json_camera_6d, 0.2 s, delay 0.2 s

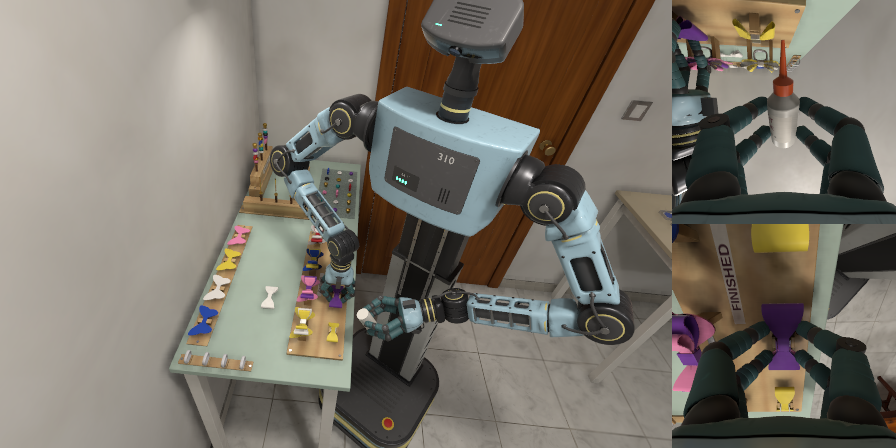R 3 221 1157, -7 75 66, 99 11 -2, 25, tips 18 -21 131, 19 20 131, -19 20 130, -19 -21 131. L 89 252 961, -97 21 14, 3 66 -75, 27, tips 19 21 131, 19 -23 131, -19 -22 131, -19 21 131. Base. Camera 963, 7 -76 -65
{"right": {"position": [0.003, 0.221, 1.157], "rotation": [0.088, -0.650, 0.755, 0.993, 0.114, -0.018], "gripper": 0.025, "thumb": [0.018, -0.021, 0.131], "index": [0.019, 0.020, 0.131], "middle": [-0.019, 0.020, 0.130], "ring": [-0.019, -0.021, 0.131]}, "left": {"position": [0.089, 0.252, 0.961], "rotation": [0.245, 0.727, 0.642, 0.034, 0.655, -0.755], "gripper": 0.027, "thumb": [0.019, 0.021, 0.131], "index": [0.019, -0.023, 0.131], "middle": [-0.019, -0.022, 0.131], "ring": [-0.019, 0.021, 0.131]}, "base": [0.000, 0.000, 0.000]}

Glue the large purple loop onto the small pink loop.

{"right": {"position": [0.003, 0.222, 1.158], "rotation": [0.088, -0.650, 0.755, 0.993, 0.114, -0.018], "gripper": 0.034, "thumb": [0.018, -0.026, 0.130], "index": [0.019, 0.025, 0.131], "middle": [-0.019, 0.025, 0.131], "ring": [-0.019, -0.025, 0.131]}, "left": {"position": [0.089, 0.252, 0.961], "rotation": [0.245, 0.727, 0.642, 0.034, 0.655, -0.755], "gripper": 0.012, "thumb": [0.019, 0.017, 0.130], "index": [0.021, -0.016, 0.129], "middle": [-0.018, -0.015, 0.129], "ring": [-0.019, 0.014, 0.129]}, "base": [0.000, 0.000, 0.001]}
